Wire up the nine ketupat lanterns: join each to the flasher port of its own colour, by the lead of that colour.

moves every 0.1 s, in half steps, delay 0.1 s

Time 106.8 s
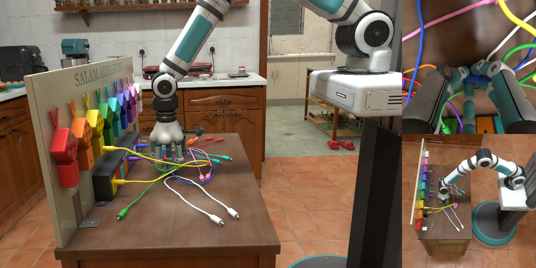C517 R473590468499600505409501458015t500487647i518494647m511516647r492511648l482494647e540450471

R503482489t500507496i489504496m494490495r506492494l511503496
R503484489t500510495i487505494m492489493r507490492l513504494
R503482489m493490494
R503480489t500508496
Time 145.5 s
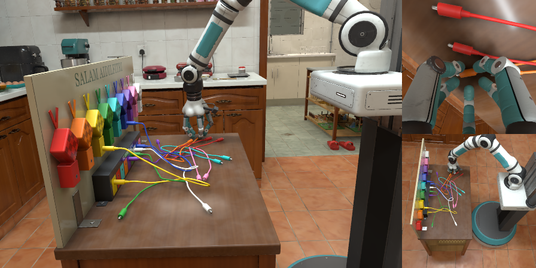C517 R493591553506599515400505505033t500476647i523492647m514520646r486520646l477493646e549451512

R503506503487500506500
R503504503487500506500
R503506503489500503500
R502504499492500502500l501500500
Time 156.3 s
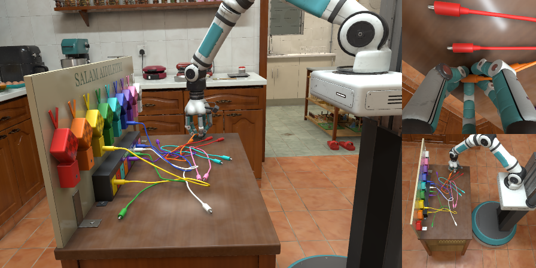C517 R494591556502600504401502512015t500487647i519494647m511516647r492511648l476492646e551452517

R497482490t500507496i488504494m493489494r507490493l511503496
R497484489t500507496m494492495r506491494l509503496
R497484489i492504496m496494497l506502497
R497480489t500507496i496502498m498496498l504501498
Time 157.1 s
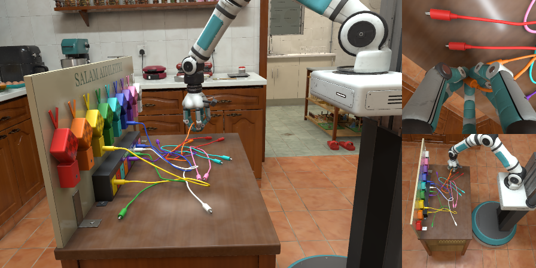C517 R493584552502600504401502512009t500487645i512495644m508510644r494510646l483494644e552448513

hold
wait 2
Ri498500499m497499499r504489494l502500499
hold
hold
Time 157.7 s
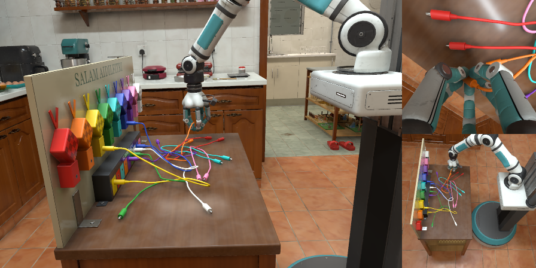C517 R493584552502600504401502512009t500487645i512495644m507510644r493510646l483494644e552447513

hold
hold
hold
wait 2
R502482499501500504500t500508496i499500500m499498499r505488493
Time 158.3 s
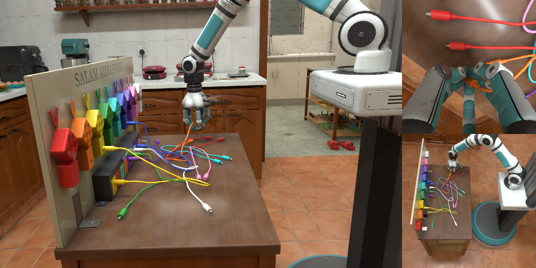C517 R493584552502600504401502512009t500487645i512495644m507511645r493510646l483494643e552447513

R501462498504496507500t500516490i488503493m492488492r511479484l512503494
R502436493508486514500t500526480i473508479m483476478r519469468l526508482
R500418485513476523500t500533472i466511468m478470467r524464455l532510473
R498400473518464530500t500532472i469510471m479473470
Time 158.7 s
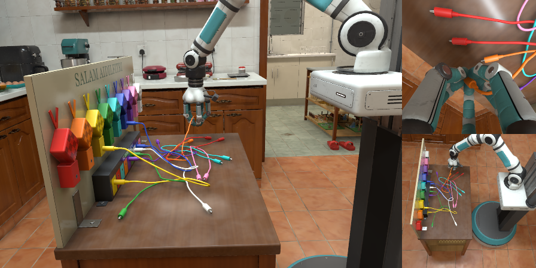C517 R492576551496600507400496508006t500488645i510496643m506508644r494509645l486494642e557441510

R494390460525456534500i470510473m479475471
R487394435533446538500
R479408410537438539500r522464456
R473432389538434535500i471509474l531509474
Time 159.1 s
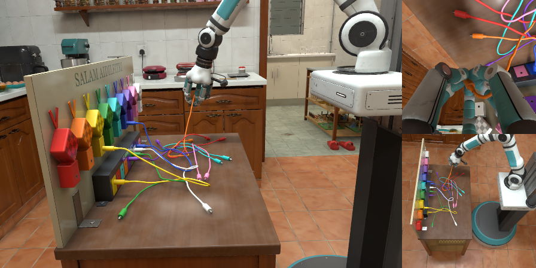C517 R490554543467592519408473473005t500489644i509496642m506507643r494509645l486495642e574423498

R467454376538434530500
R464474369537438526500
R462490363537440524500i472509475m479476472
R462506363536442522500
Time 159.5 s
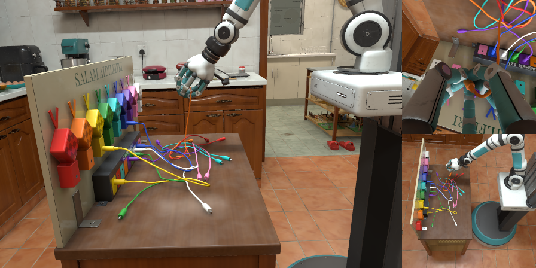C517 R482542517437575520440470426005t500489644i509496642m506507643r494509645l486495642e583417486

R461518365536444521500t500529476i468511467m478471464r524466459l532511470
R463536371535448519500
R465554379537452518500
R469580397536458514500
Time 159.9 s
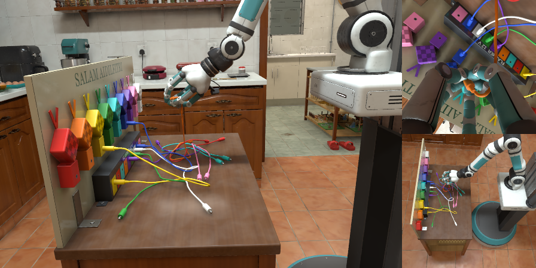C517 R473546488421560509480488403005t500489644i508496642m506507643r495510645l486495642e574420479

R472602414533464511500
R473618439528470510500
R474622462526478509500
R460612479522486510500
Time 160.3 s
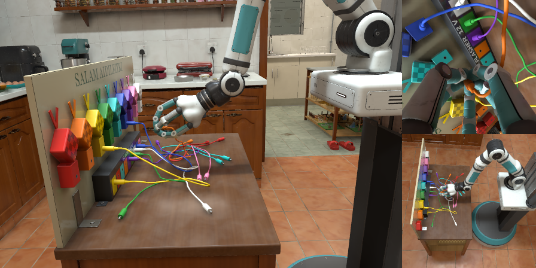C517 R466565468414551501507513401005t500489644i508496642m506507643r495510645l486495642e552436471

R442594488517490514500
R439564498510496514500
R446534502503500511500
R461514503500500506500
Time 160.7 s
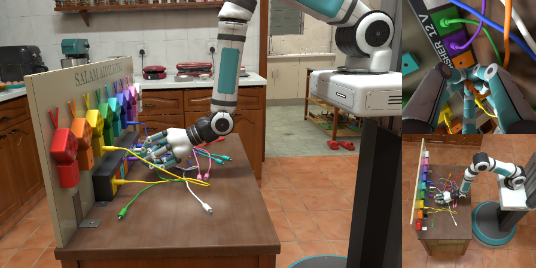C517 R455585465410543500513528405005t500489644i508496642m506507643r495510645l486495642e536459468

R476508505499500502500
R490504503
R498500501
hold
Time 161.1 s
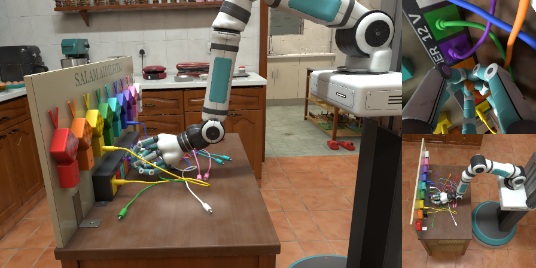C517 R449587465408540500512528405005t500489644i508496642m506507643r495510645l486495642e533464468

hold
hold
hold
R501498504
hold
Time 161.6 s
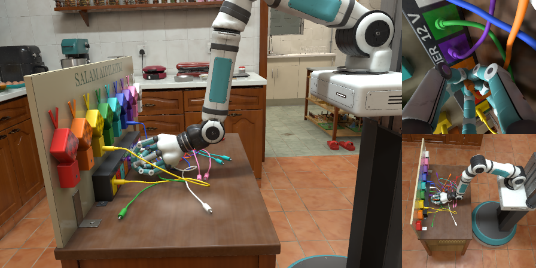C517 R449587465408540500512528405005t500489644i508496642m506507643r495510645l486495642e533464468

R501498504501500502500
hold
hold
hold
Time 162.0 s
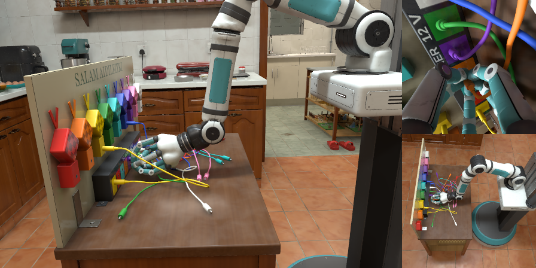C517 R449587465408539500512528405005t500489644i508496642m506507643r495510645l486495642e533464468

R499498502499498504500
R492498502499498511500
R492500502499498511500
R494498502500498508500
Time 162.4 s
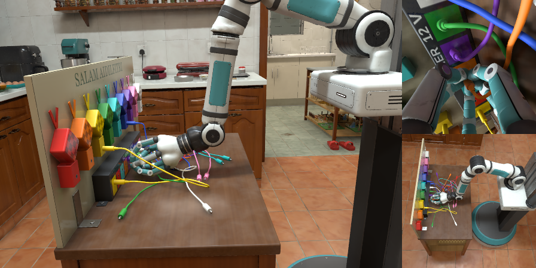C517 R447587465406535499512529405005t500489644i508496642m506507643r495510645l486495642e532466469

R494498502
R492498502
R490498501
R490498501
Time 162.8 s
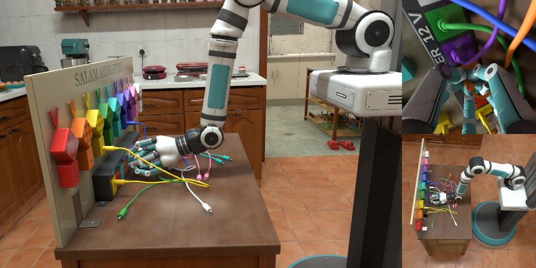C517 R446587466406533499512529405005t500489644i508496642m506507643r495510645l486495642e531468469

R490498501
R488498502
hold
hold
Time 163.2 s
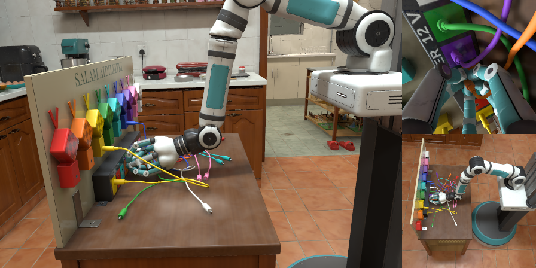C517 R445587466406533499512529405005t500489644i508496642m506507643r495510645l486496642e531468469

R496498501l532510471
R501498502t500522483i475509477m483477475r518472471l526508480
R502498501t500506495i493503494m494494493r506489490l510503495
Rt500492502i510498504m505508503r494505501l496498504
R507496502t500490503i513497505m507512504r492508502l493498505
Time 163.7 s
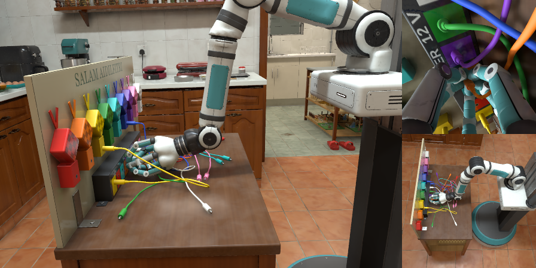C517 R445587466406533499512529405006t500488644i509496642m506507643r494510645l486495642e531468469

R513496500498502501500t500489503i513497505m507513504r492509502l492498505
R515494500t500494501i511497503m505507502r495506502l494498503
R515496502500502500500t500499500i508498502m501502501r499502501l498499501
R511498503m500499500
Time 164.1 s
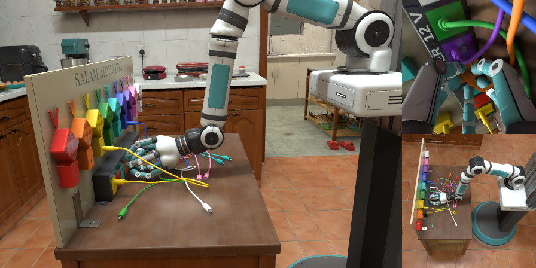C517 R446587465406533499511529405029t500477647i520493647m513519647r487518646l479493647e532467469

Rl501500499
hold
Ri503501501
Ri502501501
hold
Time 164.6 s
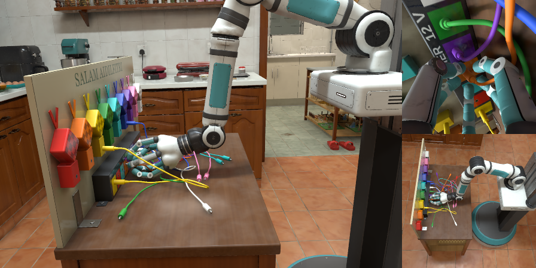C517 R447586465406533500510529405028t500478647i523492648m513518647r487518647l479493646e532467468

Ri501501500r501499500
R504498501t500504500i495502499m497497500r503496500l503501500
R502496501t500505500i493502499m497496500r503495500l504502500
Rt500505500m497496500r504495500
Rt500505500i495502500m497495500r504495499l504502500
Rt500505500i495502500m497495500r504495499l504501500
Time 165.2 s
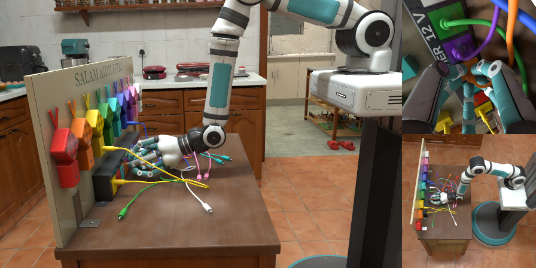C517 R448586465406533500510529405019t500482647i517494647m511515647r490514647l482494646e532467468

R498496501t500505500i495502500m497495500r503495500l505501500
Rt500505500i494502499m496495499r503496500l505501500
Rt500500499i499500499m499499499r500500499l505501500
R499498502t500500499r500500499l505502500
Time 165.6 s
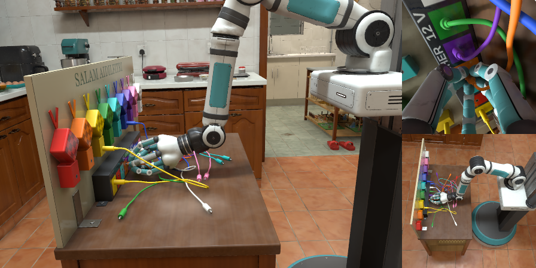C517 R447586465406533500510529405010t500487647i514495648m508511648r493510648l487496647e532467468

Rt500510495i487504493m492489493r508489493l511504494
Rt500523486i469510478m481474478r519474478l527509478
Rt500533475i457514459m474464459r526464459l539513459
Rt500534471i456514454m473463453r526463453l541513455
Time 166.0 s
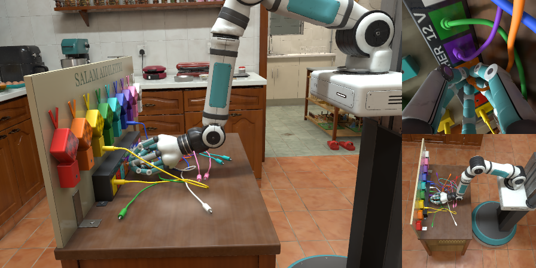C517 R447586465405533500510529405007t500489647i513496647m508510647r494509647l489497647e532467468

R498500501m473463454r526463454l540513457
R492500500t500533472i457514455
R486500502l539512457
R482500501
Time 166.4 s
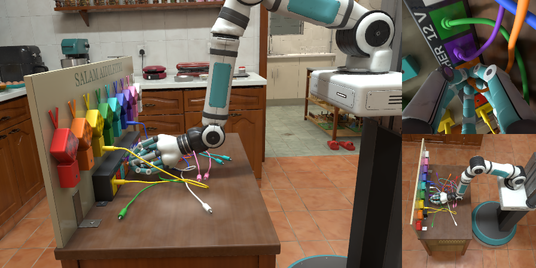C517 R447586465405533500510529405005t500490646i512496646m507510647r494508646l491497646e532467468

R477500501
R473500502
R479500500
hold
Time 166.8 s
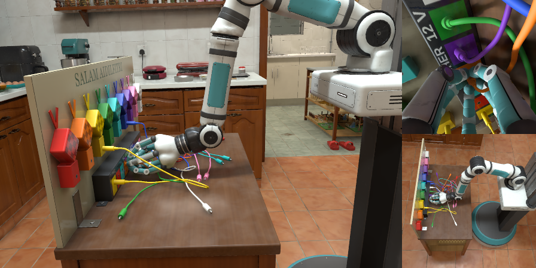C517 R445586465406533500510529405005t500490646i512496646m507510647r494509646l491498645e532467468

hold
R490500501t500532474i458514457m474464456r525464456l538512460
R501498502t500521483i469510472m481473472r518474472l528508474
R507496502t500501496i492503492m495493492r503495492l505501493
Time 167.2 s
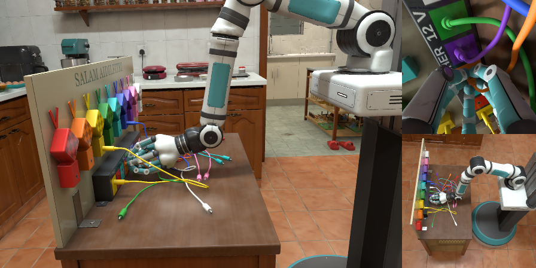C517 R446586465405533500510529405006t500490646i512496646m507510647r494509646l491498645e532467468

R509494501t500487501i510497500m506508500r492510500l488495501
Rt500486502i512497501m508511501r491512501l486495502
Rt500486502i513497501m508511501r490513502l484495503
R507498502t500495501i510497501m505506501r495507502l492498502
